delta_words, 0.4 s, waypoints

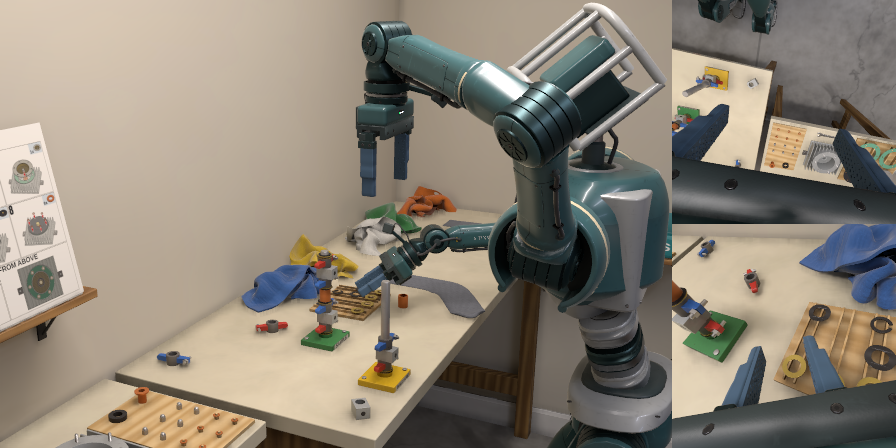R 60 708 1834, -83 55 -10, -12 1 99, 41. L 75 297 1229, 0 100 0, -46 0 -89, 110. Base. Camera 1605, 0 29 96, 100 0 0

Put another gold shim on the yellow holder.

R left 11 down 51 away 2 cw 1 tipright 1 L right 0
